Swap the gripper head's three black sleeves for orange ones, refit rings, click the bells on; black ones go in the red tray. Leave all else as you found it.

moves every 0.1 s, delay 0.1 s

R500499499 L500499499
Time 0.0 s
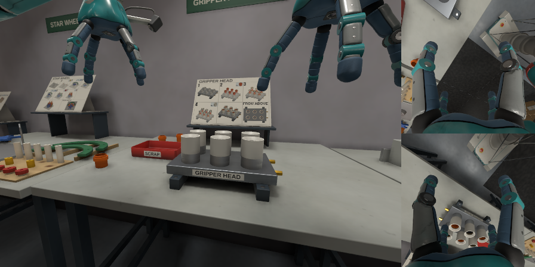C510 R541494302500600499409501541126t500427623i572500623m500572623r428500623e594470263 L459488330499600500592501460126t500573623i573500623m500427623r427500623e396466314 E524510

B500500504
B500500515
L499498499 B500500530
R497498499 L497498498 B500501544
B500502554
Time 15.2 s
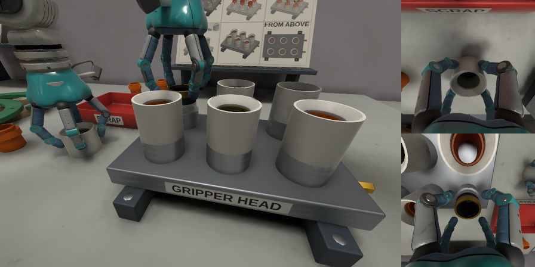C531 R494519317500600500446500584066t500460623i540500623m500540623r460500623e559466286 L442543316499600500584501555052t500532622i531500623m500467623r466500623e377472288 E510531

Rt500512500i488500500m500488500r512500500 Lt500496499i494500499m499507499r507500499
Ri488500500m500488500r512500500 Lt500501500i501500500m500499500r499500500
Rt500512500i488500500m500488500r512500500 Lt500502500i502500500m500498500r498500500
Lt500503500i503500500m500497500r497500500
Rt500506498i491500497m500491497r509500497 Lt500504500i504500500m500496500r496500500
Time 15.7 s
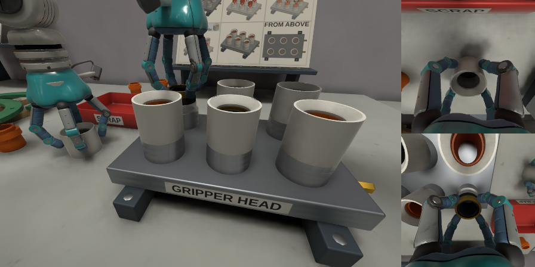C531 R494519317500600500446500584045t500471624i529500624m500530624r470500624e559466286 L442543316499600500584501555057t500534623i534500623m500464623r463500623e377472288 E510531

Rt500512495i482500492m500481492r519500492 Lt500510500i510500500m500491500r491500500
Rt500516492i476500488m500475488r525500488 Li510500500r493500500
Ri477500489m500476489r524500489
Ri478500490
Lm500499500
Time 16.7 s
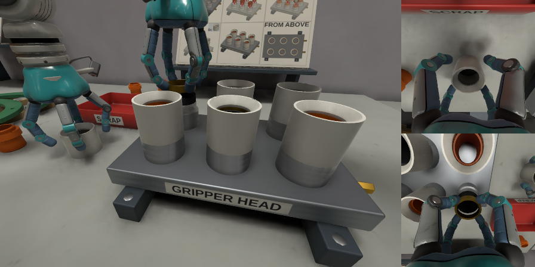C531 R494516318500600500446500584043t500472622i528500623m500528623r472500623e559464286 L442540316499600500584500555076t500544623i544500623m500455623r456500623e377471287 E510531

R522477508 L502471499
R535479513 L512467499
R544484516 L523468499
R547489518 L534471500e524490520
R548492519 L540474501e532491524
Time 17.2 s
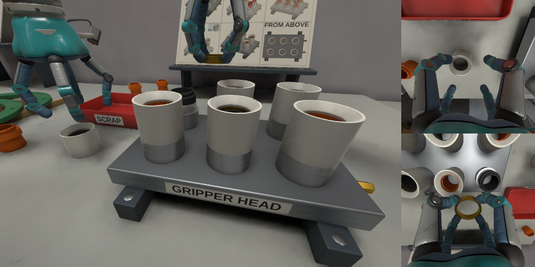C531 R511506324500600500446500584043t500472622i528500623m500528623r472500623e570460286 L449525316499600500584500555076t500544623i544500623m500455623r456500623e380465290 E510531

R548493519 L543476501
R547495518 L545478500
R542496516 L545479500500500499500
R536498513 L545481500
R525501509e512499497 L545484501
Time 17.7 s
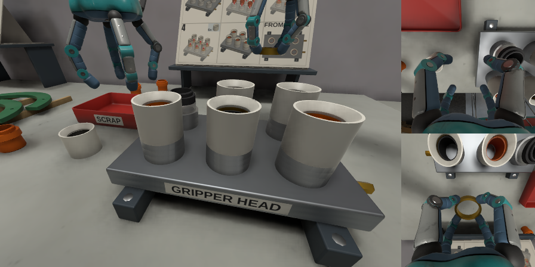C531 R536505334500600500446500584043t500472622i528500623m500528623r472500623e586460284 L473514317500600500584500555076t500544623i544500623m500455623r456500623e399461302 E510531

R514503505 L545487501
R506501502 L538496500
L528506499
L515515500
L504520500
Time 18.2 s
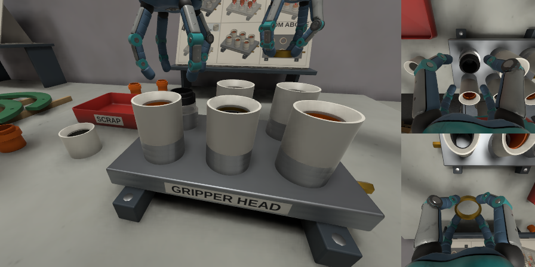C531 R541506336500600500446500584043t500472622i528500623m500528623r472500623e590460283 L493512317500600500584500555076t500544623i544500623m500455623r456500623e420460308 E510531

L499520499
L499515499
L500509499
L500505499
hold
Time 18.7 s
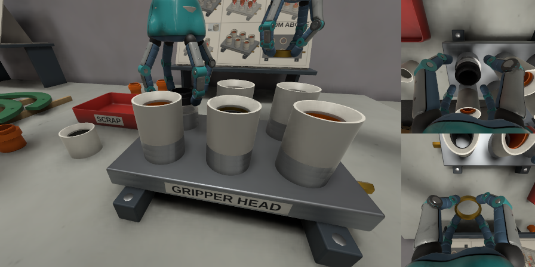C531 R541506336500600500446500584043t500472622i528500623m500528623r472500623e590460283 L493521318500600500584500555076t500544623i544500623m500455623r456500623e421465309 E510531

hold
hold
L500501499t500499501i498500500m500502500r502500500
L500503499t500494500i491500499m500509499r509500499
Lt500497500i497500500m500503500r503500500
Lt500495499i493500499m500507499r507500499
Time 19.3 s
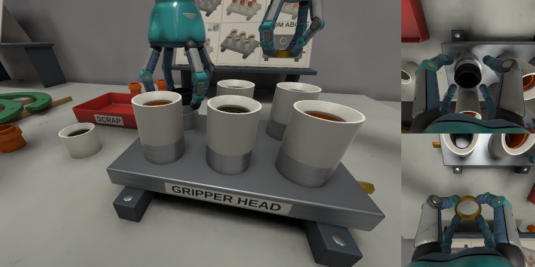C531 R541506336500600500446500584043t500472622i528500623m500528623r472500623e590460283 L493523318500600500584500555069t500541623i540500623m500459623r460500623e421466309 E510531

Lt500499500i500500501m500500501r499500500
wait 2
L499497498i501500500m500499500r499500500
L499495498
hold
L500497499
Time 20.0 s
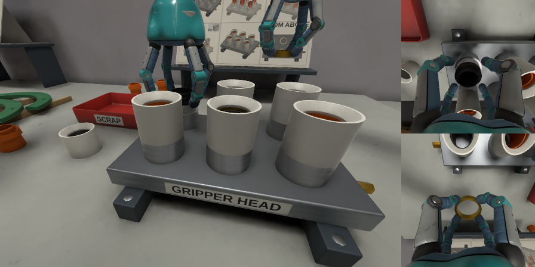C531 R541506336500600500446500584043t500472622i528500623m500528623r472500623e590460283 L493522317500600500584500555066t500540623i540500623m500460623r460500623e421466309 E510531

hold
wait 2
Lt500492500i492500500m500509500r508500500
Lt500488500i488500500m500512500r512500500
Lt500488500i488500500m500513500r512500500
Lt500488500i488500500m500513500r512500500
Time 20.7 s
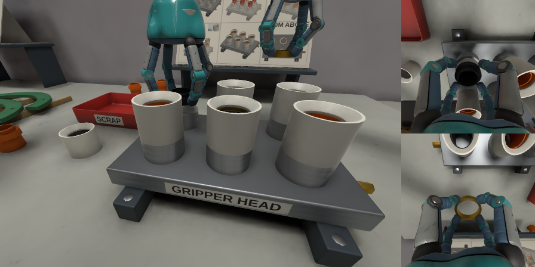C531 R541506336500600500446500584043t500472622i528500623m500528623r472500623e590460283 L493522317500600500584500555050t500531623i532500623m500468624r468500623e421466309 E510531

Lt500496500i494500500m500503499r506500500
Lt500494498i490500497m500511496r509500497
Lt500488494i481500491m500521490r518500492
Lt500483491i475500487m500527487r524500488
L500498499t500483492i476500488m500526488
L500496499t500484493i477500490m500525489r523500490
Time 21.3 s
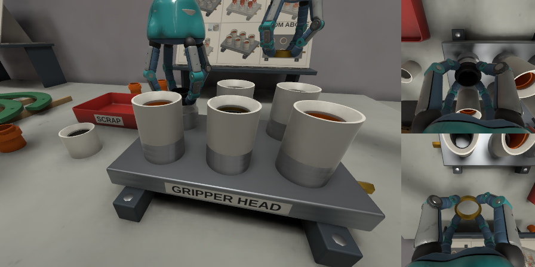C531 R541506336500600500446500584043t500472622i528500623m500528623r472500623e590460283 L493522317500600500584500555043t500528623i528500623m500471623r471500623e421466309 E510531

L500492499
L499487499
L499482499
Ri478499491m499477490r523499489 L500478498
Ri478499491m499477490r523499489 L496478503
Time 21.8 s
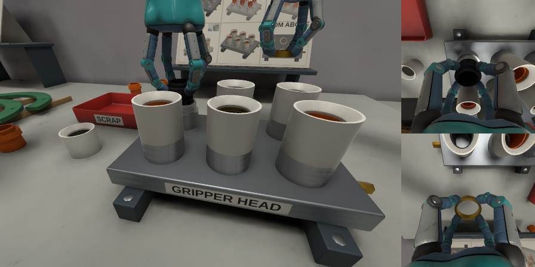C531 R541506336500600500446500584043t500472622i528500623m500528623r472500623e590460283 L493517317500600500584500555043t500528622i528500623m500472623r472500623e421463309 E510531

Ri478499490m499477490r523499489 L488482513
Ri478499491m499477490r523499490 L479491523
Ri478499491m499477490r523499490 L473502531
Ri478499491m499477490r523499490 L469510536500501500500
Ri478499491m499477490r523499490 L468513537
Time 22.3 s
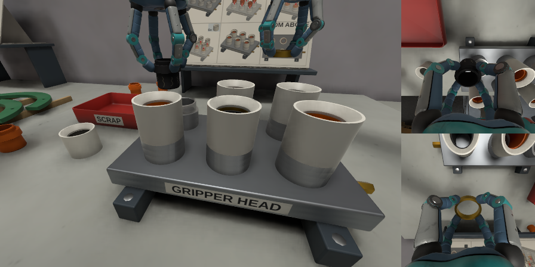C531 R541506336500600500446500584043t500472622i528500623m500528623r472500623e590460283 L485511327500600500584500555043t500528622i528500623m500472623r472500623e415461307 E510531

Ri478499491m499477490r523499490 L469515536
Ri478499491m499477490r523499490 L469517536
Ri478499491m499477490r523499490 L471517534
Ri478499490m499477490r523499490 L475516529
Ri478499490m499477490r523499490 L481514521
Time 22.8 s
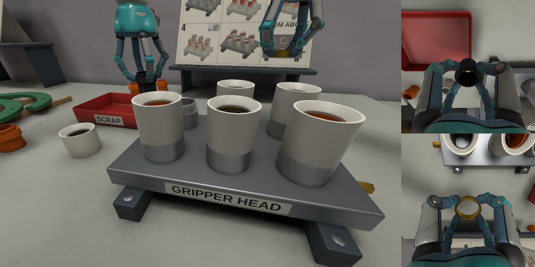C531 R541506336500600500446500584043t500472622i528500623m500528623r472500623e590460283 L468520347500600500584500554043t500528622i528500623m500472623r472500623e408466306 E510531

Ri478499491m499477490r523499490 L489510512
Ri478498491m499477490r523499490 L495506505
Ri478498491m499477490r523498490
Ri478498490m499477490r523498490
Ri478498490m499477490r523498490
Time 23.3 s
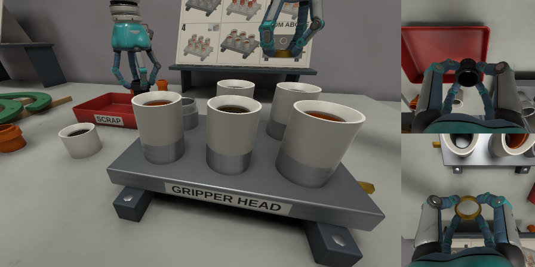C531 R541506336500600500446500584043t500472622i528500623m500528623r472500623e590460283 L462526354500600500584500554043t500528622i528500623m500472623r472500623e407469306 E510531

Ri478498491m499477490r523498490
Ri478498491m499477490r523498490
Ri478498491m499477490r523498490
Ri478498490m499477490r523498490 L499499500
Ri478498490m499477490r523498490 L497500502
Ri478498491m499477490r523498490 L496503502
Ri478498491m499477490r523498490 L498507500
Ri478498491m499477490r523498490 L499513499
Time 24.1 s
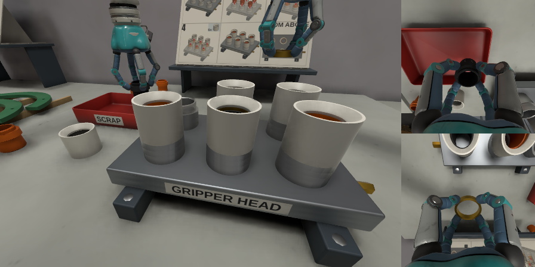C531 R541506336500600500446500584043t500472622i528500623m500528623r472500623e590460283 L461527355500600500584500554043t500528622i528500623m500472623r472500623e407469306 E510531

Ri478498490m499477490r523498490 L500519499
Ri478498490m499477490r523498490 L500521500
Ri478498491m499477490r523498490 L500519500
Ri478498491m499477490r523498490 L500515499
Ri478498491m499477490r523498490 L500509499
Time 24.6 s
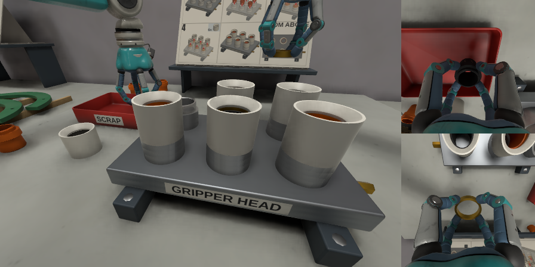C531 R541506336500600500446500584043t500472622i528500623m500528623r472500623e590460283 L461538355499600500584500554043t500528622i528500623m500472623r472500623e408475306 E510531

Ri478498490m499477489r523498490 L500504499
Ri478498490m499477489r523498490
Ri478498491m499477490r523498490
Ri478498490m499477490r523498490
Ri478498490m499477490r523498490
Ri478498490m499477490r523498490 Lt500492497i488500496m500513496r512500496
Ri478498490m499477490r523498490 L500497499t500501500i499500500m500501500r501500500
Ri478498490m499477490r523498490 L500494499t500501500i501500500m500499500r499500500
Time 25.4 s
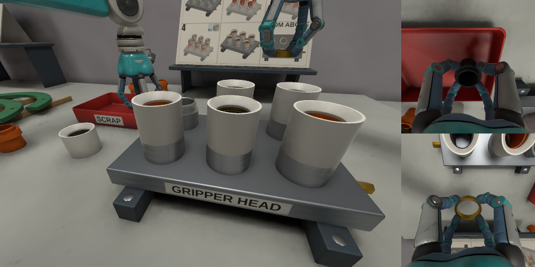C531 R541506336500600500446500584043t500472622i528500623m500528623r472500623e590460283 L461540355500600500584500554043t500528622i528500623m500472623r472500623e408476306 E510531

Ri478498490m499477490r523498490 L500490499t500502500i502500500m500497500r498500500
Ri478498490m499477490r523498490 L500485499t500503500i503500500m500497500r497500500
Ri478498490m499477490r523498490 L500481499t500508500i508500500m500492500r492500500
Ri478498490m499477490r523498490 L493481495t500508500i509500500m500492500r491500500
Ri478498490m499477490r523498490 L482484488r493500500
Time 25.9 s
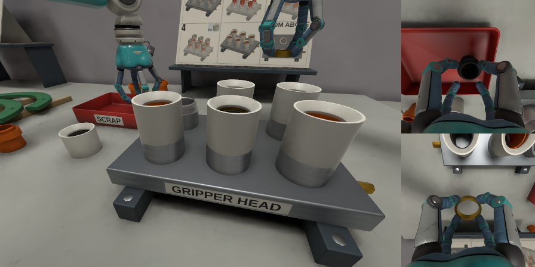C531 R541506336500600500446500584043t500472622i528500623m500528623r472500623e590460283 L461534355500600500584500554053t500533623i533500623m500467623r467500623e408473306 E510531

Ri478498490m499477490r523498490 L471489481e468489487
Ri478498490m499477490r523498490 L462493477
Ri478498491m499477490r523498490 L459495475t500501501
Ri478498491m499477490r523498490 L458497474
Ri478498490m499477490r523498490 L459498474t500501500
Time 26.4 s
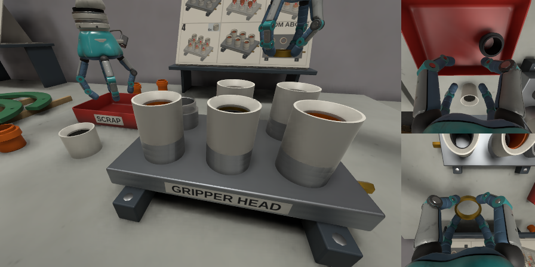C531 R541506336500600500446500584043t500472622i528500623m500528623r472500623e590460283 L445529345500600500584500554065t500539623i540500623m500461623r461500623e390468297 E510531

Ri478498490m499477490r523498490 L459498474
Ri478498490m499477490r523498490 L459498474
Ri478498490m499477490r523498490 L458499474
Ri478498490m499477490r523498490 L459499475
Ri478498490m499477490r523498490 L459500475
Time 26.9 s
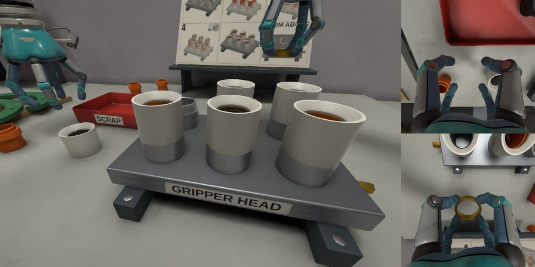C531 R541506336500600500446500584043t500472622i528500623m500528623r472500623e590460283 L422529331500600500584500554066t500540623i540500623m500461623r461500623e371463280 E510531

Ri478498491m499477490r523498490 L461501476
Ri478497491m499477490r523498490 L467502479
Ri478497490m499477490r523497490 L476503485
Ri478497490m499477490r523497490 L485504490
Ri478497490m499477490r523497490 L492503495500499501500
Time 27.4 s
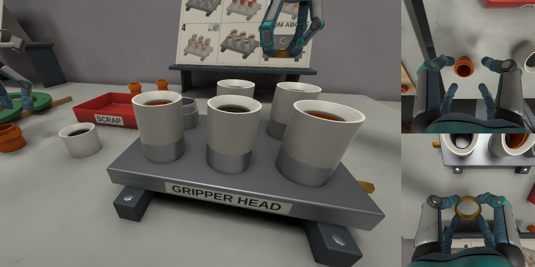C531 R541506336500600500446500584043t500472622i528500623m500528623r472500623e590460283 L403531319500600500584500554066t500540623i540500623m500461623r461500623e361457263 E510531

Ri478497491m499477490r523497490
Ri478497491m499477490r523497490 L500499499
Ri478497490m499477490r523497490
Ri478497490m499477490r523497490
Ri478497490m499477490r523497490
Ri478497490m499477490r523497490
Ri478497490m499477490r523497490 L500501499
Ri478497490m499477490r523497490 L499507498
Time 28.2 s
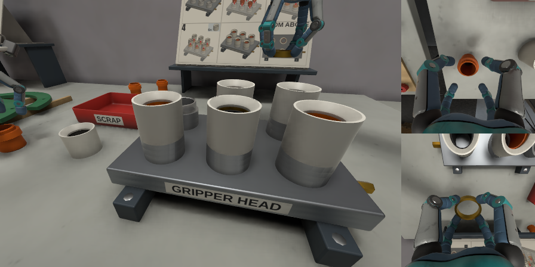C531 R541506336500600500446500584043t500472622i528500623m500528623r472500623e590460283 L401532318499600500584501555066t500540623i540500623m500461623r461500623e361457262 E510531

Ri478497490m499477490r523497490 L499513498
Ri478497490m499477490r523497490 L500516498
Ri478497490m499477490r523497490 L500514499
Ri478497490m499477490r523497490 L500510499
Ri478497490m499477490r523497490 L500504500
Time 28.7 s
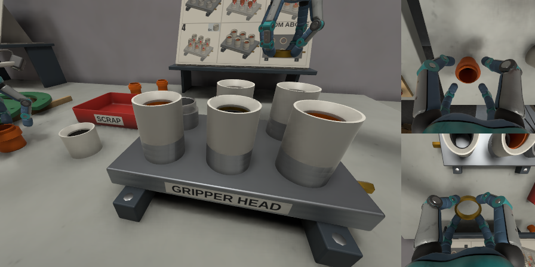C531 R541506336500600500446500584043t500472622i528500623m500528623r472500623e590460283 L401539317500600500584501555066t500540623i540500623m500461623r461500623e361459263 E510531

Ri478497490m499477490r523497490
Ri478497490m499477490r523497490
Ri478497490m499477490r523497490
Ri478497490m499477490r523497490
Ri478497491m499477490r523497490
Ri478497491m499477490r523497490
Ri478497490m499477490r523497490 Lt500492500i492500500m500509500r508500500
Ri478497490m499477490r523497490 L499499499t500488500i488500500m500512500r512500500
Ri478497490m499477490r523497490 Lt500488500i488500500m500512500r512500500
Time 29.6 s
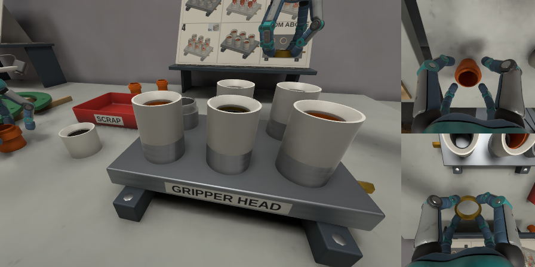C531 R541506336500600500446500584043t500472622i528500623m500528623r472500623e590460283 L401541318499600500584501555064t500539623i539500623m500462623r461500623e361460264 E510531

Ri478497490m499477490r523497490 Lt500488500i488500500m500513500r512500500
Ri478497490m499477490r523497490 L500498499t500496500i497500499m500504499r503500499
Ri478497490m499477490r523497490 Lt500492496i489500495m500513494r512500495
Ri478497490m499477490r523497490 Lt500486493i480500490m500522489r521500490
Ri478497490m499477490r523497490 Lt500488495i483500493m500519492r518500493
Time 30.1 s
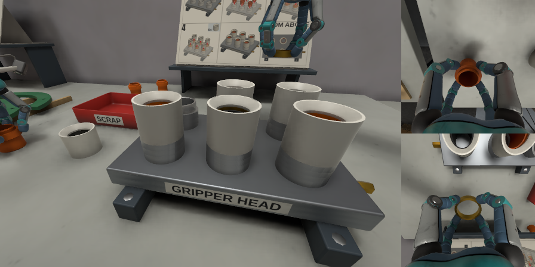C531 R541506336500600500446500584043t500472622i528500623m500528623r472500623e590460283 L401541318499600500584501555044t500529624i529500623m500471624r471500623e361460263 E510531

Ri478497491m499477490r523497490 L500497499t500487495i482500493m500520492r520500492
Ri478497491m499477490r523497490 L500496499t500485494i480500492m500522490r522500491
Ri478497490m499477490r523497490 L500494499i478500491m500523490r523500490
Ri478497490m499477490r523497490 L500491499
Ri478497490m499477490r523497490 L505486499
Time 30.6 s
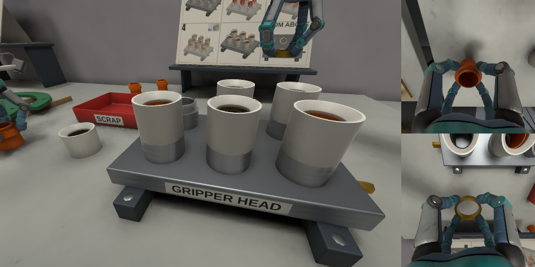C531 R541506336500600500446500584043t500472622i528500623m500528623r472500623e590460283 L401540317499600500584501555042t500528623i528500622m500472623r472500623e361460263 E510531

Ri478497490m499477490r523497490 L513479499
Ri478497491m499478490r523497490 L525476499
Ri478497491m499478490r523497490 L538476499e509499518
Ri478497490m499478490r523497490 L546478499e513501525
Ri478496490m499477490r523497490 L549480499e516504529
